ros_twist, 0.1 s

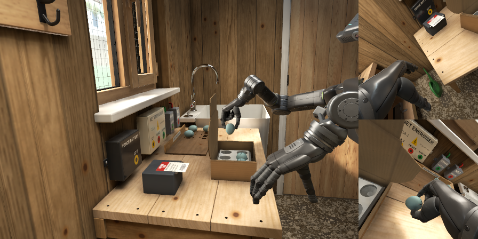R 562 -189 919, 2 8 -100, 99 -15 0, 23, tips 14 20 125, 15 72 126, 7 45 65, -10 41 58, -22 41 52. L 420 436 918, 0 0 -100, -100 0 0, 96, tips 15 12 123, 21 -106 124, 4 -106 125, -13 -107 122, -28 -104 102. Base. Camera 512 968 1209, 24 -95 -21, -97 -24 -5

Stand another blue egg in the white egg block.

right_twist: {linear: {x: -0.072, y: 0.230, z: 0.044}, angular: {x: -0.37, y: 0.05, z: 1.72}}
right_gripper: {position: 0.008}
right_thumb: {thumb_x: 0.000, thumb_y: 0.000, thumb_z: 0.000}
right_index: {index_x: 0.000, index_y: 0.000, index_z: 0.000}
right_middle: {middle_x: 0.000, middle_y: 0.000, middle_z: 0.000}
right_ring: {ring_x: 0.000, ring_y: 0.000, ring_z: 0.000}
right_little: {little_x: 0.000, little_y: 0.000, little_z: 0.000}
left_twist: {linear: {x: 0.000, y: 0.000, z: 0.000}, angular: {x: 0.00, y: 0.00, z: 0.00}}
left_gripper: {position: 0.096}
left_thumb: {thumb_x: 0.000, thumb_y: 0.000, thumb_z: 0.000}
left_index: {index_x: 0.000, index_y: 0.000, index_z: 0.000}
left_middle: {middle_x: 0.000, middle_y: 0.000, middle_z: 0.000}
left_ring: {ring_x: 0.000, ring_y: 0.000, ring_z: 0.000}
left_little: {little_x: 0.000, little_y: 0.000, little_z: 0.000}
cmd_vel: {linear: {x: 0.000, y: 0.000}, angular: {z: 0.00}}
